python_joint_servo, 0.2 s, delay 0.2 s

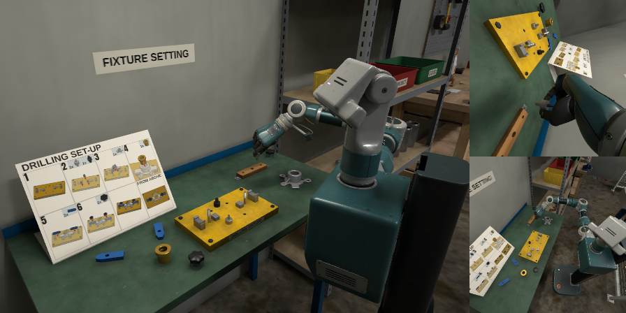R joints 59 94 -53 100 123 -56 -91, 499 -411 144, 55 -12 -82, 22 98 0, 9, tips 15 30 124, 16 63 125, 7 45 63, -10 43 55, -22 42 51. Torso joints 620. Base. Camera -58 656 678, 48 -77 -42, -85 -53 0
arm.servo_j([1.031, 1.638, -0.931, 1.743, 2.152, -0.971, -1.583])
arm.gripper.move(0.009)
arm.move_thumb(0.015, 0.030, 0.124)
arm.move_index(0.016, 0.063, 0.125)
arm.move_middle(0.007, 0.045, 0.063)
arm.move_ring(-0.010, 0.043, 0.055)
arm.move_little(-0.022, 0.042, 0.051)
torso.move(0.620)
base.move(0.000, 0.000, 0.000)

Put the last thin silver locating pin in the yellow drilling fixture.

arm.servo_j([1.028, 1.606, -0.913, 1.957, 2.242, -1.048, -1.721])
arm.gripper.move(0.000)
arm.move_thumb(0.017, 0.046, 0.119)
arm.move_index(0.018, 0.045, 0.119)
arm.move_middle(0.007, 0.045, 0.062)
arm.move_ring(-0.010, 0.044, 0.055)
arm.move_little(-0.021, 0.041, 0.051)
